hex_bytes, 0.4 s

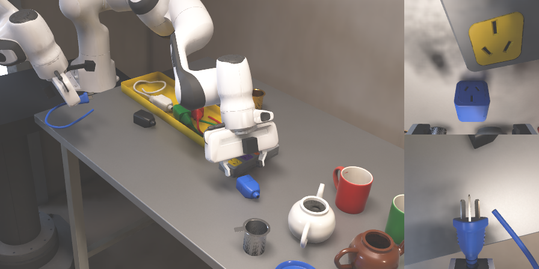R -345 738 1354, 32 93 17, 48 0 -88, 10. L 144 792 1128, 17 93 -33, 89 0 46, 80. Camera 861, 2 53 85, 100 -4 0

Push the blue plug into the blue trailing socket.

8037FF801800800800FF38A47FE98F7F28097D300F
